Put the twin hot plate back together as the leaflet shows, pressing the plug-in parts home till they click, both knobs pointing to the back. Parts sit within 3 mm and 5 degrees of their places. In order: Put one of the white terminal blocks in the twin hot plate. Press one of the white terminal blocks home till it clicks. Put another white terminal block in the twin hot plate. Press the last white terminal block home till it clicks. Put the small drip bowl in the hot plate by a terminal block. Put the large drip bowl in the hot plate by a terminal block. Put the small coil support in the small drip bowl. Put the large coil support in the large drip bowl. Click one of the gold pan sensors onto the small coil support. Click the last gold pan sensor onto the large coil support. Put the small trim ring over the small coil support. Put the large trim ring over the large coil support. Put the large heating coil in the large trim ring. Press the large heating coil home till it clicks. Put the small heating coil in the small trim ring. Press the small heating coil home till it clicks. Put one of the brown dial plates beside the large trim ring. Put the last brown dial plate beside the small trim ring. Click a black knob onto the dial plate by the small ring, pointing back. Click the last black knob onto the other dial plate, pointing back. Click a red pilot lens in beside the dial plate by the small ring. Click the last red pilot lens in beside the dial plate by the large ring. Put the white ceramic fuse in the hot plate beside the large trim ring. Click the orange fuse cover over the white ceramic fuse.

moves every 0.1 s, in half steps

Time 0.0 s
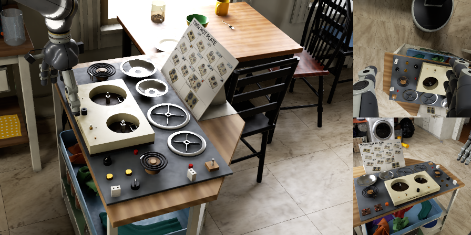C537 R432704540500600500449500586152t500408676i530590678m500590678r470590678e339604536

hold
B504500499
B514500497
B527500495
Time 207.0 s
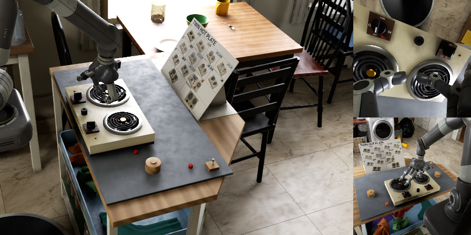C537 R452765625491599513440484578017t500477657i530620661m500518658r470623659e390635578

R591500438498528497500i500505496
R591502438496528498500m500504502
R592504440495528496500i500505496
R592508440495528496500i500504496
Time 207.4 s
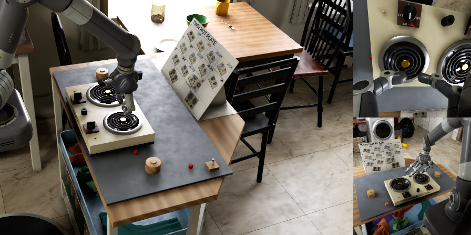C537 R473766611495599512458487590022t500476657i530623659m500522660r470624657e400638576

R590510439496528498500i500502498
R591514441496528498500
R592516440496528498500
R589520442496528498500
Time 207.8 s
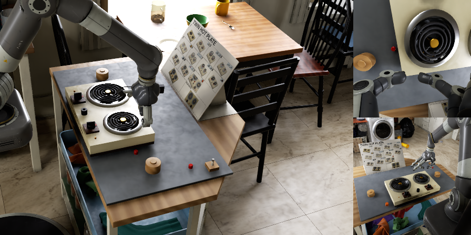C537 R493769598497599510479489597023t500476658i530625657m500522660r470624657e413644573

R589522442498528497500
R589528442498528497500
R588534441496526498500
R586538445496526498500
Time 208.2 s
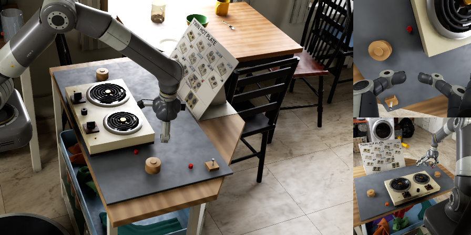C537 R513775585499600508499492600023t500476658i530625657m500522660r470624657e427654570

R586540447496526498500
R581542448496524498500
R577542452498524497500
R563536460498520497500
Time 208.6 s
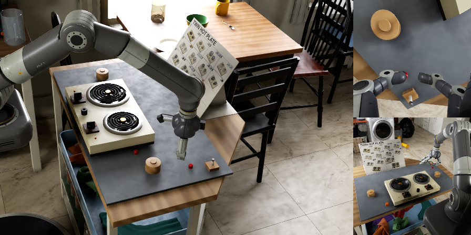C537 R530785573500600506518494598023t500476658i530625657m500522660r470624657e441668568

R550530470499514498500
R534524482499510498500
R522520489499506498500
R509510496
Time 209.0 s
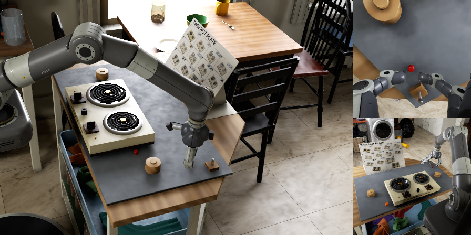C537 R537790569500600505525495597023t500476658i530625657m500522660r470624657e447677567

hold
hold
hold
R500510503499500498500
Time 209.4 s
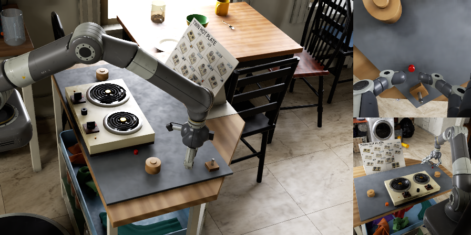C537 R537790569501600505525495597023t500476658i530625657m500522660r470624657e447677567

R498518504
R500524503
R500522500
R500518500
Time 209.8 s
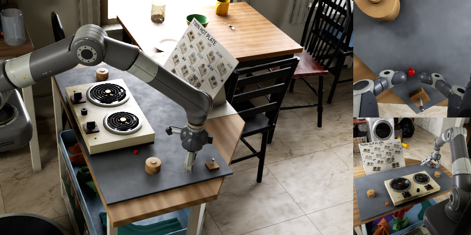C537 R537795570501600505525495597023t500476658i530625657m500522660r470624657e448679568

R500512500
hold
hold
Rt500504500m500496500
Rt500505500m500495500
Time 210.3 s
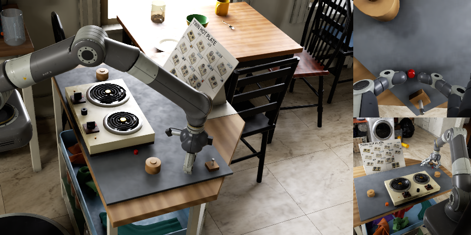C537 R537796570502600505525495597019t500478658i530625657m500520660r470624657e449679568

Rm500495500
Rt500504500m500495500
Rm500495500
Rt500503500m500495500
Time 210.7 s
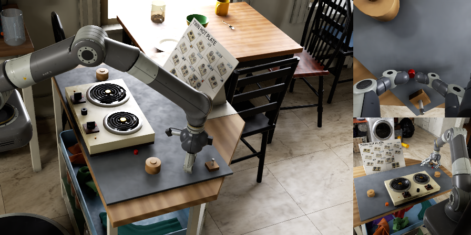C537 R537796570502600505525495597010t500482658i530625657m500514661r470624657e449679568

Rt500499500m500499500
Rt500501499i500498502m500497498r500498502
Ri500493506m500496497r500493506
Rt500503499m500496498r500493506
Ri500493506r500492506
